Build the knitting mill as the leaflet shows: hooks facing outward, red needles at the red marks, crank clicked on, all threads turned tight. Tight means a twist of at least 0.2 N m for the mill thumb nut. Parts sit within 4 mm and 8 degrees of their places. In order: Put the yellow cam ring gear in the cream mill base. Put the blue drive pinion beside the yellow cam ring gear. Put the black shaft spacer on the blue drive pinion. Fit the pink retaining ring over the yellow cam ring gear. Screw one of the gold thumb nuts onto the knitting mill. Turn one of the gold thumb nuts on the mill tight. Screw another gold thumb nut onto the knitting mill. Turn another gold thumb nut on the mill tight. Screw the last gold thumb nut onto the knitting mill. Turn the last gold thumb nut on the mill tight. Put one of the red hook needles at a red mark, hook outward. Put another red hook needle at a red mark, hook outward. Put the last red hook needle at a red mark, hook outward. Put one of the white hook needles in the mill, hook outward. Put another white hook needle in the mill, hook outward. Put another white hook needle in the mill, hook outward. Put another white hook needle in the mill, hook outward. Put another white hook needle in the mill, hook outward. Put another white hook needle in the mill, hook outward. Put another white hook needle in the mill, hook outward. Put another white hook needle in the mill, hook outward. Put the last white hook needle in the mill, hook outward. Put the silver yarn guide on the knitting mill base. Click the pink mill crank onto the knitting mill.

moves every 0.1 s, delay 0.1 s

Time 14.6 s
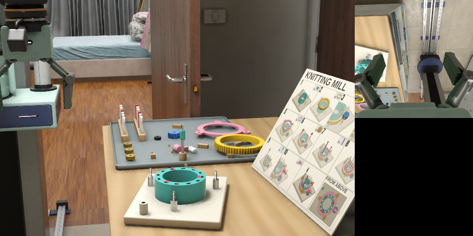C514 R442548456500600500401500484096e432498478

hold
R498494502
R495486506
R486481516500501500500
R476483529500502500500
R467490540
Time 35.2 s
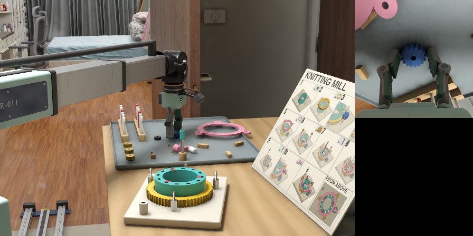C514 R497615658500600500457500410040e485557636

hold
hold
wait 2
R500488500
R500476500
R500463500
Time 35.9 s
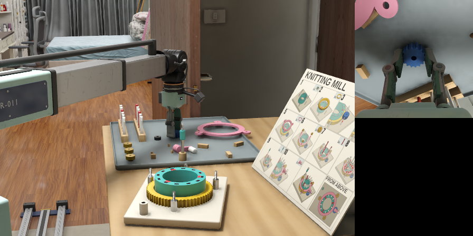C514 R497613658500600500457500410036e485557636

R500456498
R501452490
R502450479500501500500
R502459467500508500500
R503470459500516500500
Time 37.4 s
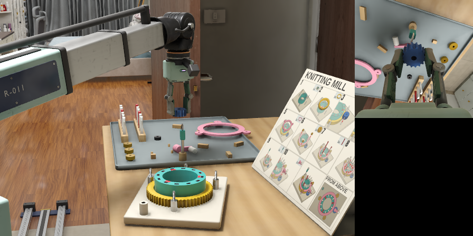C514 R501583601500600500409500458036e486529584

R505493432500524500500
R505494432499524500500
R504495433499523500500
R504497436499523500500
R504501443500523500500
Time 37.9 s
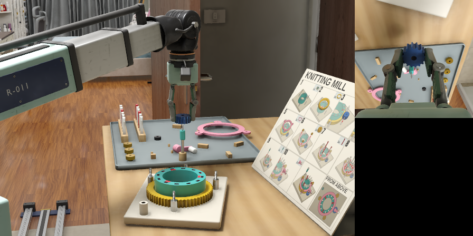C514 R503580572500600500400500492036e487528556

R503509450500522500500
R503526461499515500500
R502541470
R501545483
R500539492
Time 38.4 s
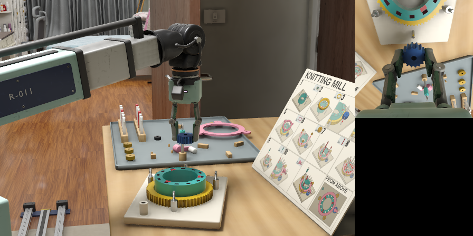C514 R505589553500600500401500516036e486534538

R500525498
hold
hold
hold
hold
R500502500
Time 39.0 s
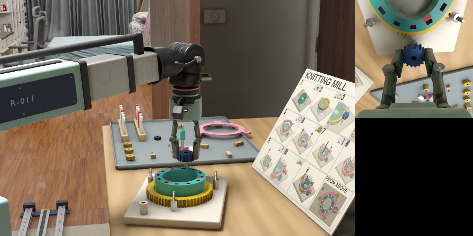C514 R505598552500600500401500516036e486543536

R499504500
R499506501
R499507501
R499507501
R499507500
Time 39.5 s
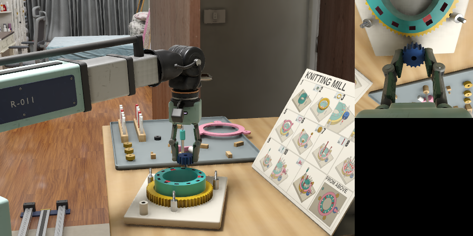C514 R505600552500600500401500516036e486544536

R500507500
R500506500
R500507500
R500506500
R500507500
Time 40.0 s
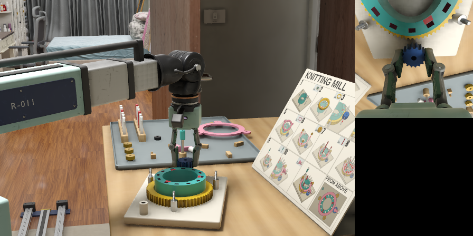C514 R505603552500600500401500516036e486547536

R500507500
R500507500
R500507500
R500507500
R500507500
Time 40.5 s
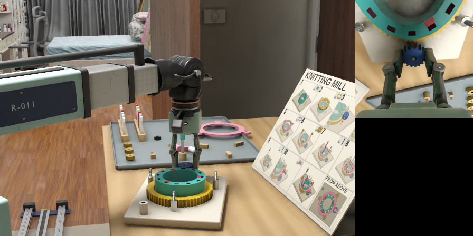C514 R505606552500600500401500516036e486549536

R500506500
R500506500
R500506500
R500507500
R500507500
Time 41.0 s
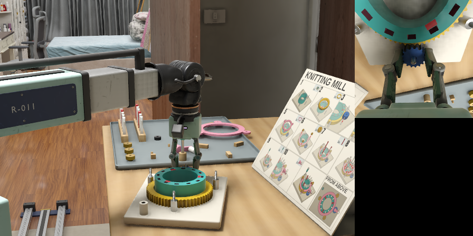C514 R505609552500600500401500516036e486552536

R500507500500500500510
R500505500500500500508
hold
hold
hold
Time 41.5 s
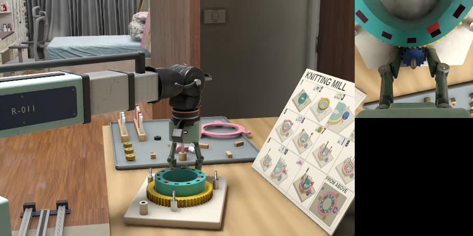C514 R505611552500600500401500516044e486554536

hold
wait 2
R500488500
R500474500
R499457501
R499447505500500500489
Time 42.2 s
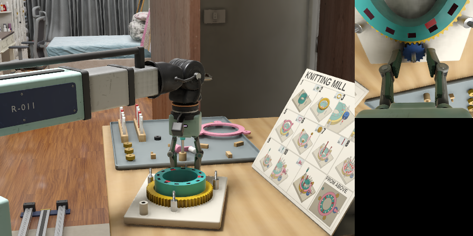C514 R505606552500600500401500516044e486551536

R496447519
R493453535500499500500
R490467551500498500500
R488480560500497500500
R488491565500497500500
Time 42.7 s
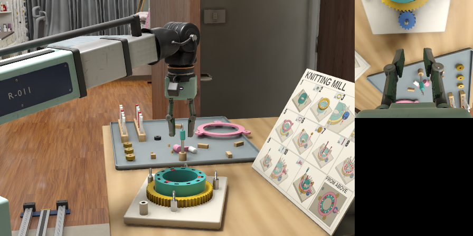C514 R502586565500600500401500515033e485533545

R487497567500497500500
R487500567500497500500
R486500567500497501500
R487500567501497501500
R487500567
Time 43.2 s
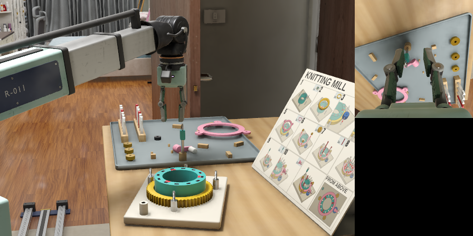C514 R496585594500600499400500510033e482531572

R486500567501498500500
R486500567500497500500
R486500567500497500500
R487501567501497500500
R487502567501497500500
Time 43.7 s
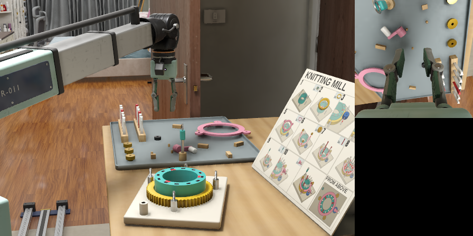C514 R490585623500600499400500506033e478531599

R487505566501497500500
R487516562
R489528555500498500500
R493543538
R496553521
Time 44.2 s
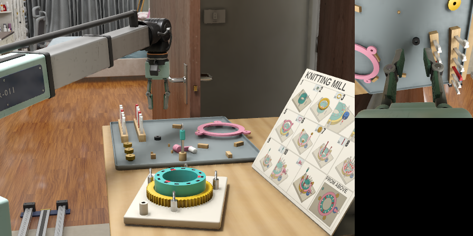C514 R485591650500600499400500502033e474535625

R498552507
R499542501
R500526500
hold
hold
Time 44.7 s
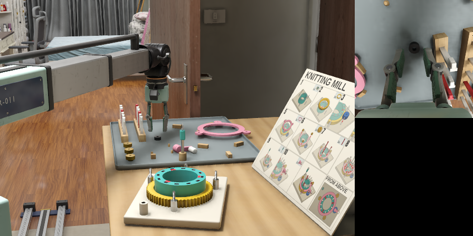C514 R484609653500600499400500502033e473552631

hold
hold
R499506500
R498511501500499500500
R498514501
R499513501
